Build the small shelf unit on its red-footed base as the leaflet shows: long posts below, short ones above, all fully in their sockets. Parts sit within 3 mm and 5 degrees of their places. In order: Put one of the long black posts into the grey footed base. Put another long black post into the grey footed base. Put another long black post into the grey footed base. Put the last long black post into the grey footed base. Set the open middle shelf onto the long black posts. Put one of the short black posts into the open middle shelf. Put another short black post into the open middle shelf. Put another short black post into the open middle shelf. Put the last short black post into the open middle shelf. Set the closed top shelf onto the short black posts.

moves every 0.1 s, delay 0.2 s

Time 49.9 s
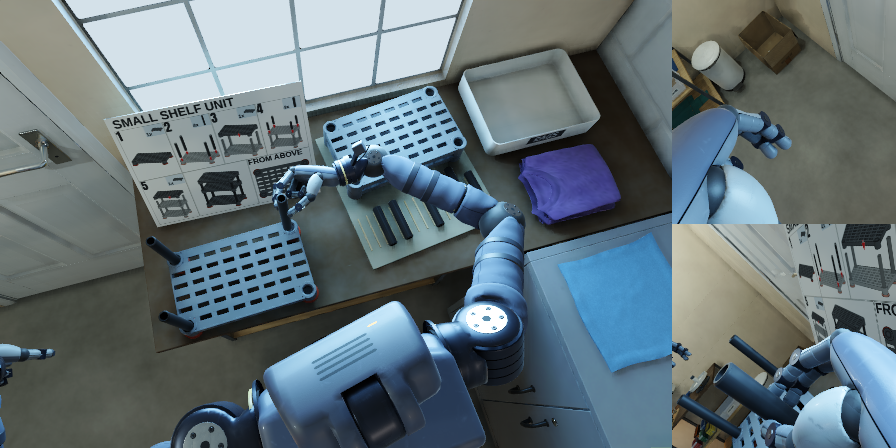C571 R473729340446511416416500554017t515530624i524562625m506562624r490542556l478542551e590730331 L362711261520597515597479507073t515497624i524410626m506409625r490460567l479461559e389687181

R500505501502500498500
R500505501501500498500
R500508501
R500510500
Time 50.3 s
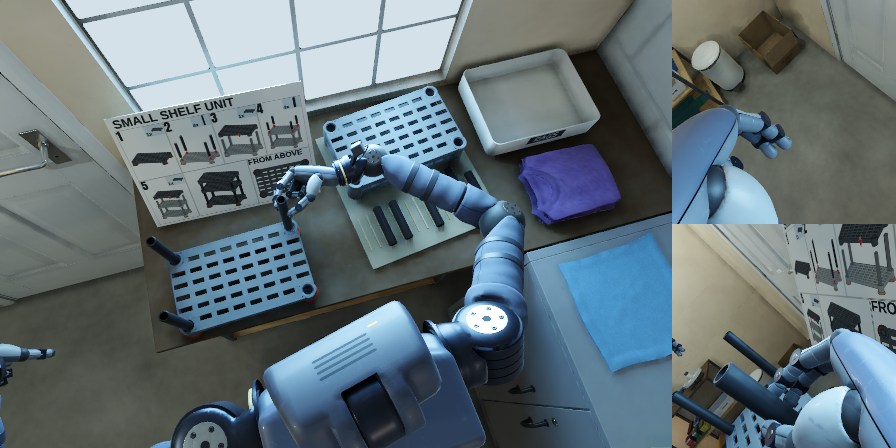C571 R473731341447514417416501554017t515530624i524562625m506562624r490542556l478542551e590730331 L362711261520597515597479507073t515497624i524410626m506409625r490460567l479461559e389687181

R500510500
R501510500
R501509500
R500506500
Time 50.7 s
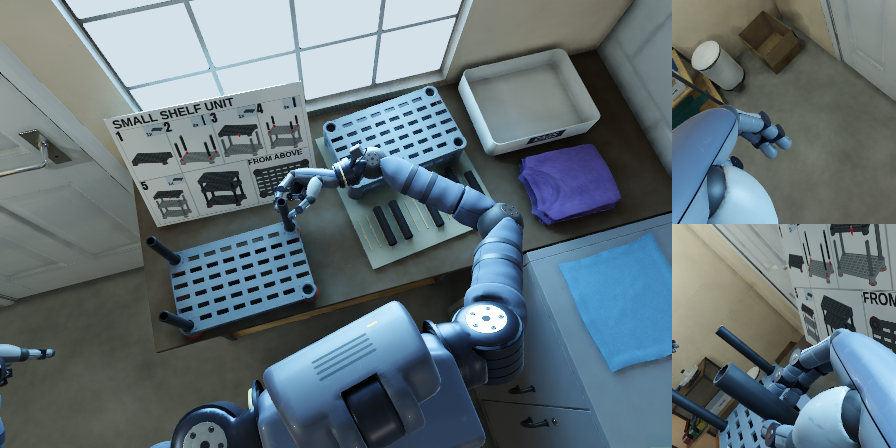C571 R473735341447514417416501554017t515530624i524562625m506562624r490542556l478542551e590731331 L362711261520597515597479507073t515497624i524410626m506409625r490460567l479461559e389687181

R500503500
R500502500
hold
hold
R500501500t501507498i499497499m500497499
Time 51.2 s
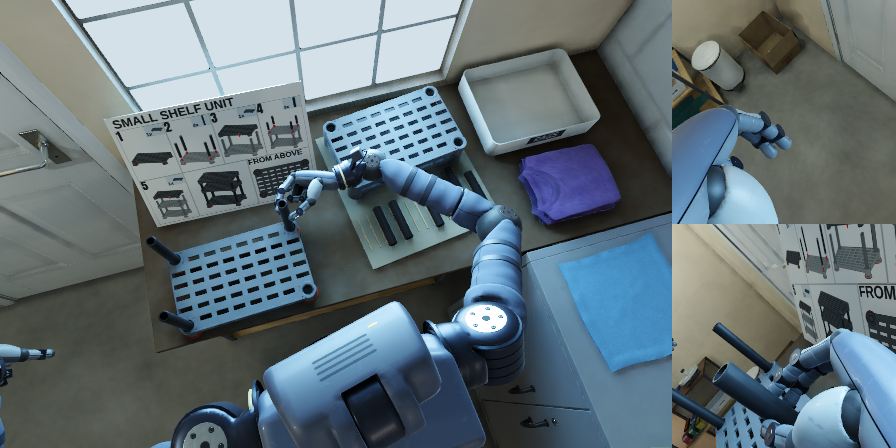C571 R473737341447514417416501554017t516530625i524562625m506562624r490542556l478542551e589733330 L362711261520597515597479507073t515497624i524410626m506409625r490460567l479461559e389687181

R500500500t499500500i500499500m500499500
Rt500498500i500502500m500502500
R501499501t500498500i500503500m500503500
R504496507t500497500i500504500m500504500
R510492514501500500500t500501500i500500499m500501500
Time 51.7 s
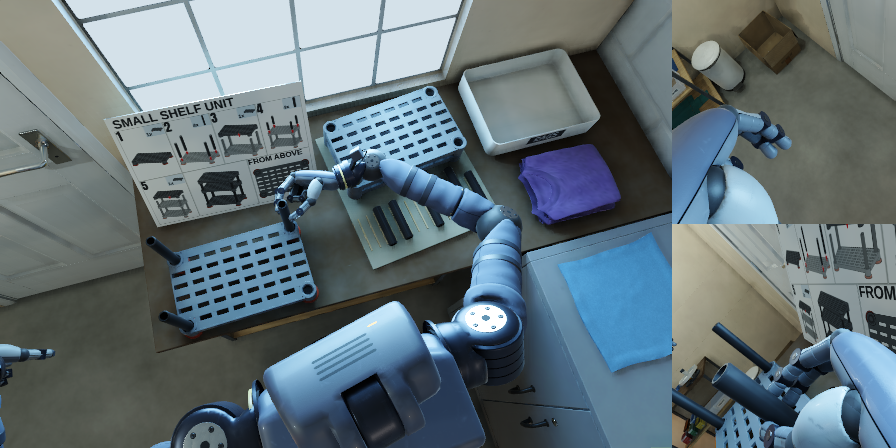C571 R473737341447514417416501554020t516528625i524563625m506563625r490542556l478542551e589733330 L362711261520597515597479507073t515497624i524410626m506409625r490460567l479461559e389687181

R519487521502499500500t500498500i500503500m500502500r500498503l500499501e507487505
R528484525504498500500r500498506l501498505e511483506
R536489521509496499500t499499500m500502501l500499504
R541497512514493499500l500499503
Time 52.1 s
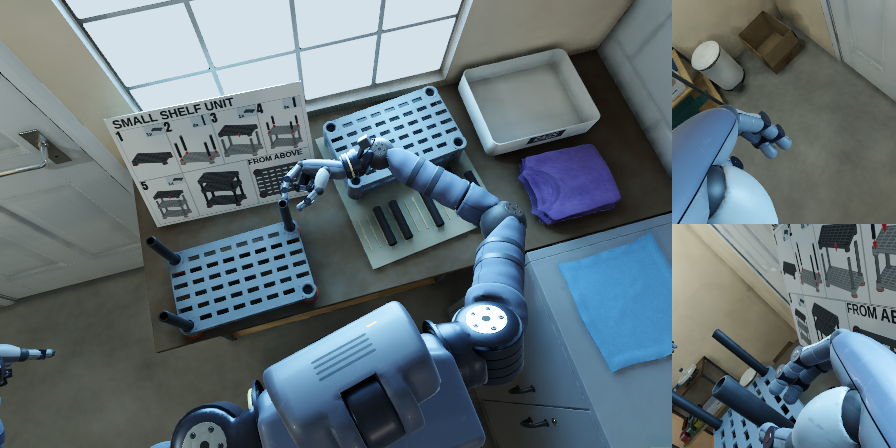C571 R479733348447516416415500553025t516526625i524566625m506566625r490541557l478541551e591730331 L362711261520597515597479507073t515497624i524410626m506409625r490460567l479461559e389687181

R543501505516492499500r500500502l501498503
R543504502517491498500r500500502
R543504502517491498500r500500502l501499502
R543504502517491499500r500500502l500500501e520486494
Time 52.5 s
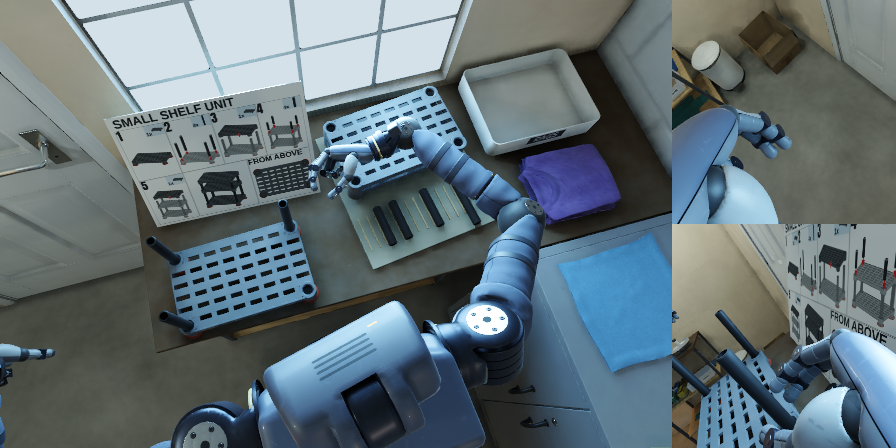C571 R497733353455534417411492545027t515526625i524568625m506568626r490540562l478538557e598724331 L362711261520597515597479507073t515497624i524410626m506409625r490460567l479461559e389687181

R542505502517491499500r500500502l500501501e520485493
R542505502516491498500r500500502
R542504502516492498500l500501501
R542504501517492499500
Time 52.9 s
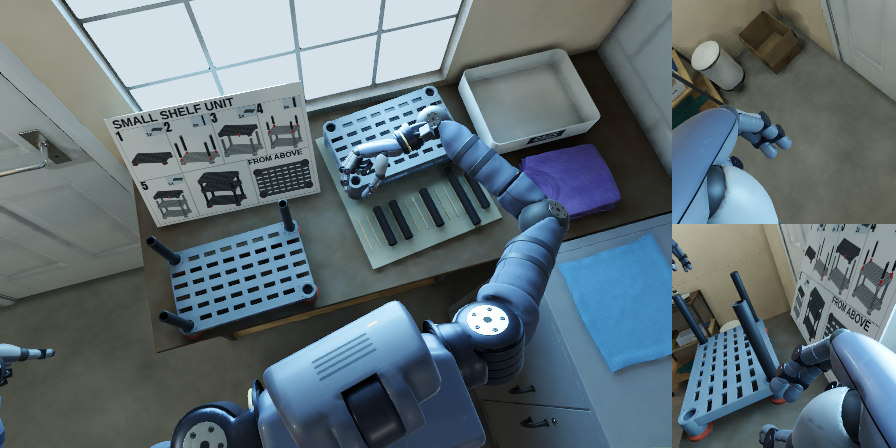C571 R515735354467555423406484530027t515526625i524568625m506568626r490540565l478538558e607719328 L362711261520597515597479507073t515497624i524410626m506409625r490460567l479461559e389687181

R542504501517491499500
R541505501516491498500
R540504501516492498500
R539504501516492498500
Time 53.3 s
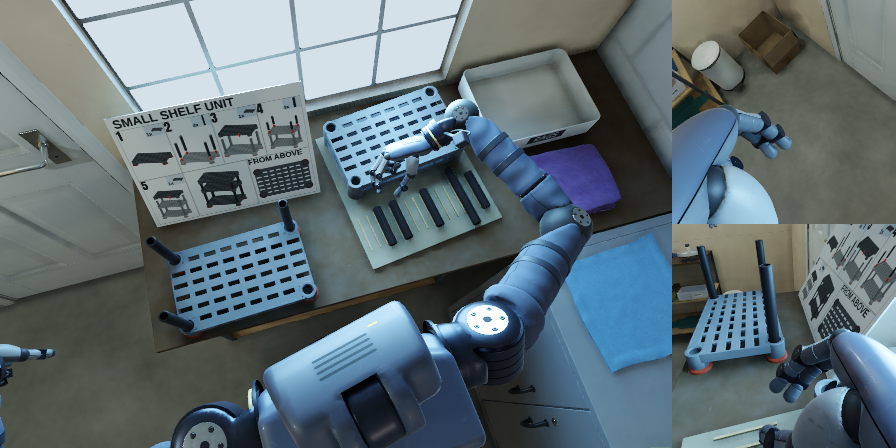C571 R533738355476573436403481514027t515526625i524568625m506568626r490540566l478539559e615714323 L362711261520597515597479507073t515497624i524410626m506409625r490460567l479461559e389687181

R538503500516491498500
R537504500517491498500e518484485
R536503500517492499500
R535503500516492499500
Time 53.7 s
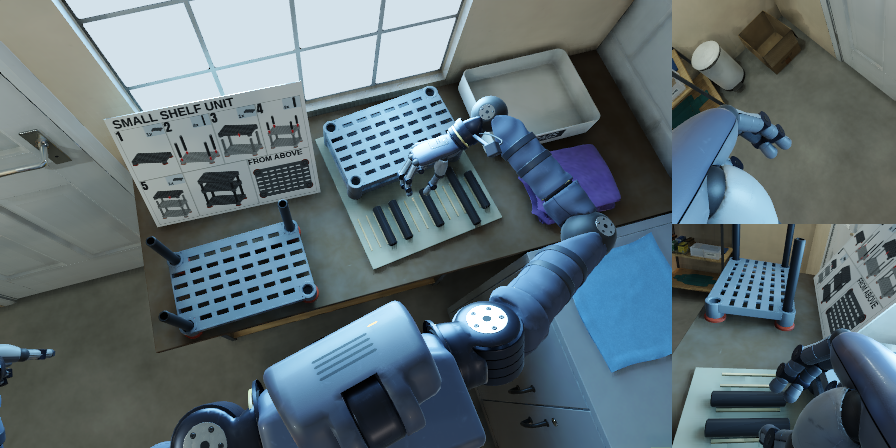C571 R550740356485587453402482497027t515526625i524568625m506568626r490540566l478539559e623709318 L362711261520597515597479507073t515497624i524410626m506409625r490460567l479461559e389687181

R534503500516492498500
R533502500517492498500
R531502500517492498500
R529502499516491498500
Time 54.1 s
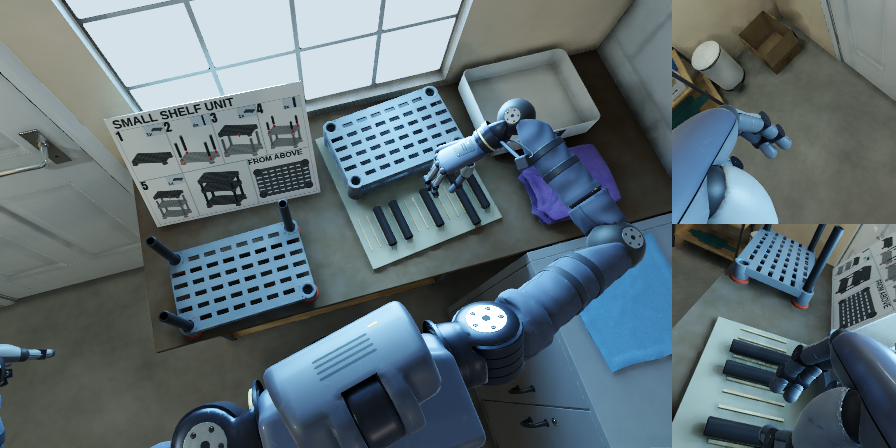C571 R565742357491596475403486482027t515526625i524568625m506568626r490540566l478539559e630702310 L362711261520597515597479507073t515497624i524410626m506409625r490460567l479461559e389687181

R528502499516491498500
R525505499516492499500
R520518499513494499500
R515530499509495499500
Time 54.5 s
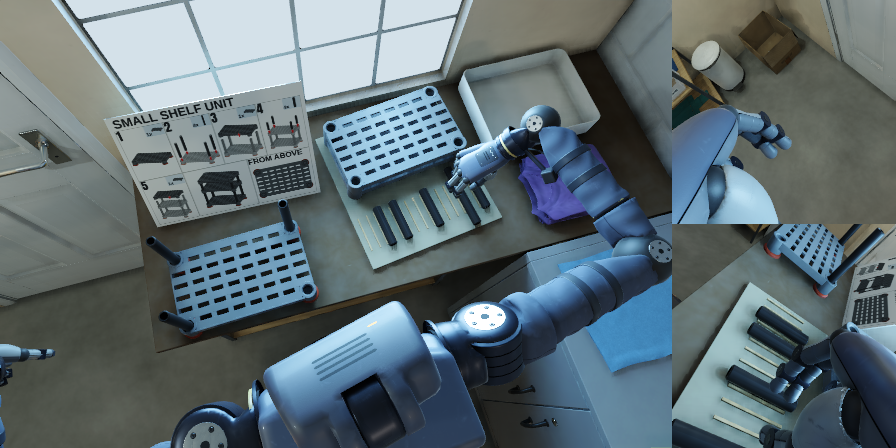C571 R579744358495600501406496466027t515526625i524568625m506568626r490540566l478539559e638692299 L362711261520597515597479507073t515497624i524410626m506409625r490460567l479461559e389687181

R508530500505497500500
R503522501
R500512500
hold
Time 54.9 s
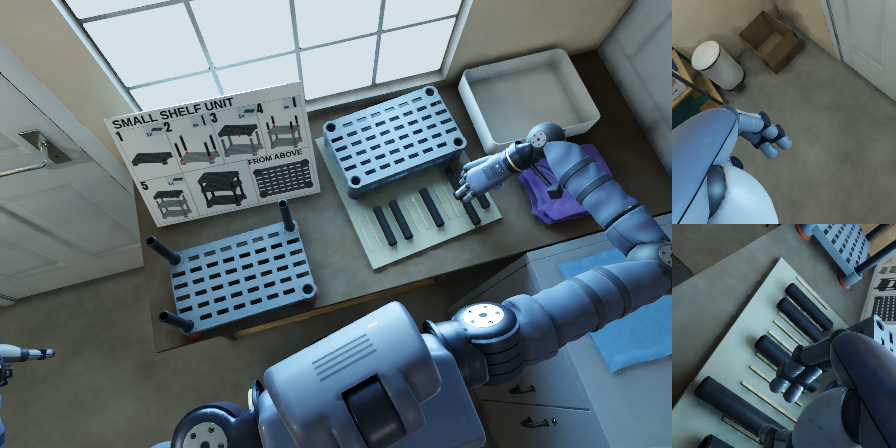C571 R583754358495599510408499461027t515526625i524568625m506568626r490540566l478539559e639690297 L362711261520597515597479507073t515497624i524410626m506409625r490460567l479461559e389687181

hold
hold
R500506500
R500513500
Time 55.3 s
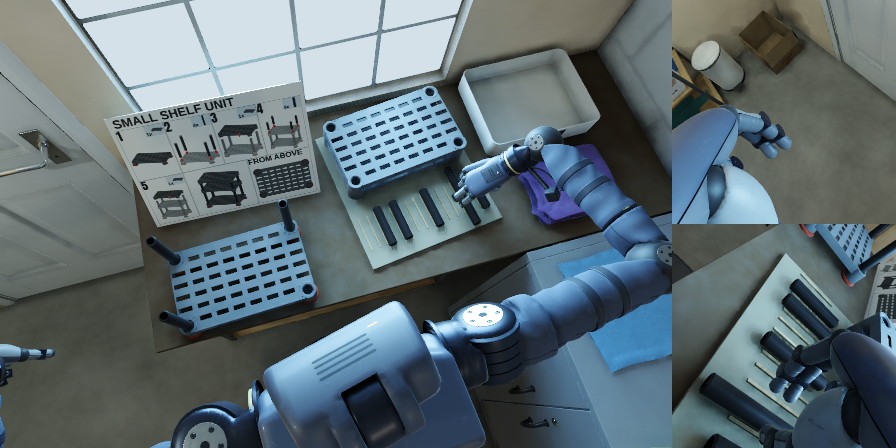C571 R583756358495599510408499461027t515526625i524568625m506568626r490540566l478539559e639690297 L362711261520597515597479507073t515497624i524410626m506409625r490460567l479461559e389687181

R500518500
R500517500
R500514500
R500509500
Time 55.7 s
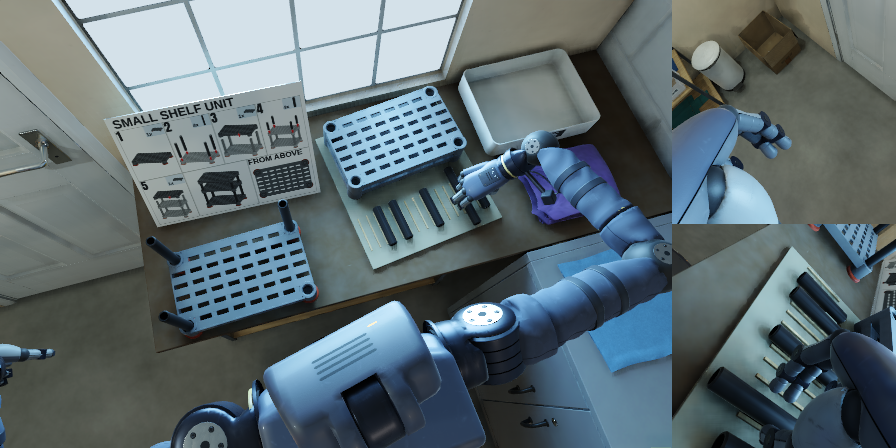C571 R583761358495599510408499461027t515526625i524568625m506568626r490540566l478539559e638692298 L362711261520597515597479507073t515497624i524410626m506409625r490460567l479461559e389687181

R500505500
hold
Rt500506500i500496500m500495500
R500501500m500494500
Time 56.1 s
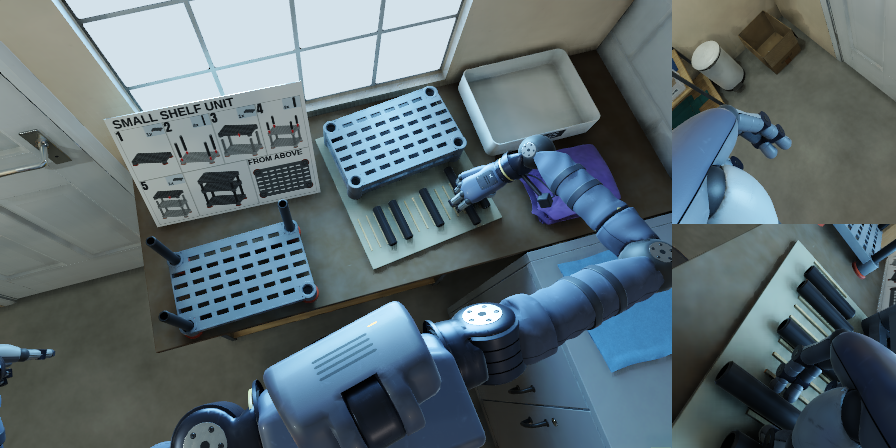C571 R583764358495599510408499461027t515526625i524567625m506568626r490540566l478539559e638693299 L362711261520597515597479507073t515497624i524410626m506409625r490460567l479461559e389687181

Rt500506500i500495500m500494500
Rt500501500i500495500m500494500
Rt500500499i500495500m500499499
Rt501508498i499498499m500496498
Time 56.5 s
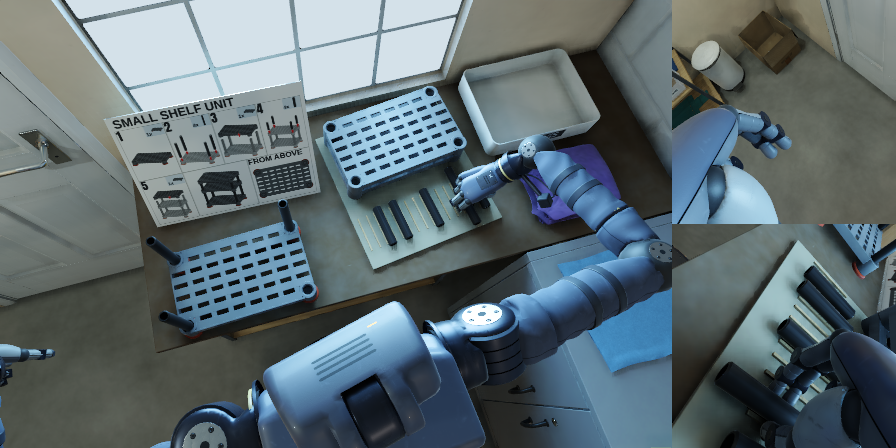C571 R583764358495599510408499461020t515529625i524564626m506563626r490540566l478539559e638693299 L362711261520597515597479507073t515497624i524410626m506409625r490460567l479461559e389687181

Rt501512497i499498499r500501498l501500498
Rr500500497
Rt501511497i500497499m500495498r500500497l501500497
Rt501512497i500496499r500500497
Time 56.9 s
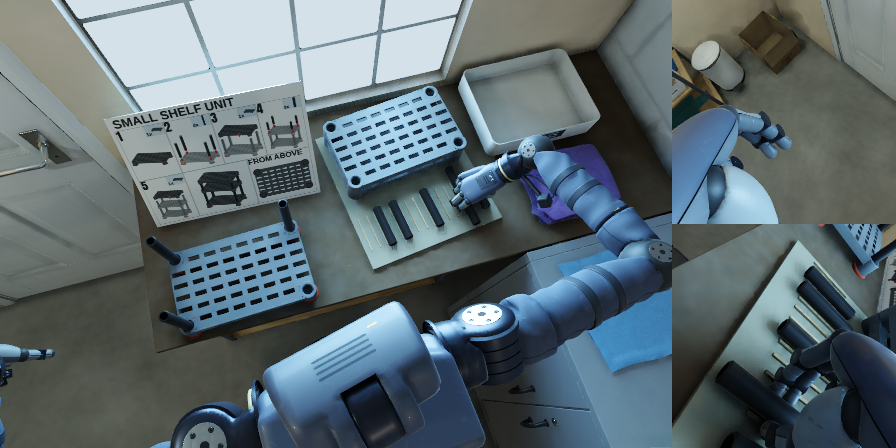C571 R583764358495599510408499461018t515530625i523563625m507562626r490541565l479539558e638693299 L362711261520597515597479507073t515497624i524410626m506409625r490460567l479461559e389687181

Rt501512497i499495499m499493498r500500497l500500498
R500500500t501513496i499494498m499493497r500500497l500500498
R501492500t501514496m499492497r500500497l500501498
R500482500499500500500t501516496i499493498r500501497l501501498
